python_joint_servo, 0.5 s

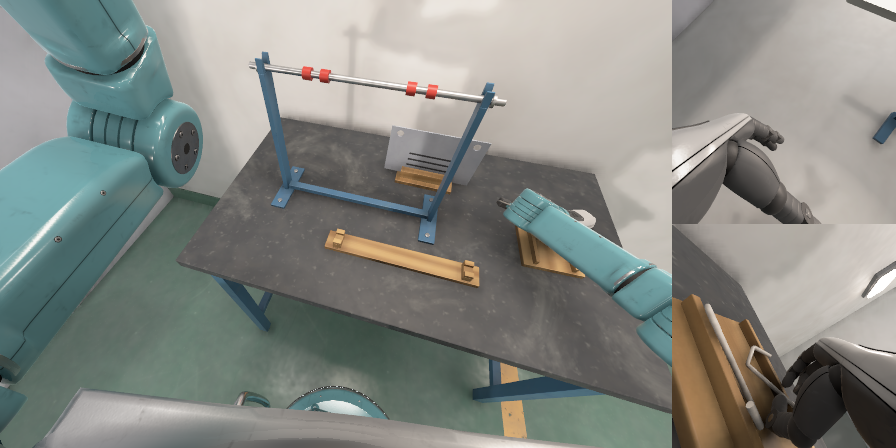R joints 53 39 -59 64 1 -94 97, 542 -516 760, -10 -44 -89, 30 -87 39, 5, tips 18 32 106, 18 62 107, 6 43 74. L joints 88 0 -12 119 10 -96 96, 520 92 1437, 63 -78 2, -75 -62 -22, 96, tips 15 12 123, 21 -106 124, 4 -106 125. Torso joints 262. Base. Camera 158 7 1306, 58 5 -81, 9 -100 0
right.servo_j([0.924, 0.680, -1.037, 1.121, 0.010, -1.636, 1.686])
right.gripper.move(0.005)
right.move_thumb(0.018, 0.032, 0.106)
right.move_index(0.018, 0.062, 0.107)
right.move_middle(0.006, 0.043, 0.074)
left.servo_j([1.534, 0.000, -0.215, 2.080, 0.171, -1.679, 1.668])
left.gripper.move(0.096)
left.move_thumb(0.015, 0.012, 0.123)
left.move_index(0.021, -0.106, 0.124)
left.move_middle(0.004, -0.106, 0.125)
torso.move(0.262)
base.move(0.000, 0.000, 0.000)

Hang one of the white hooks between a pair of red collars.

right.servo_j([0.925, 0.679, -1.036, 1.118, 0.010, -1.634, 1.685])
right.gripper.move(0.000)
right.move_thumb(0.018, 0.037, 0.107)
right.move_index(0.019, 0.055, 0.108)
right.move_middle(0.006, 0.043, 0.075)
left.servo_j([1.535, 0.000, -0.215, 2.079, 0.171, -1.678, 1.668])
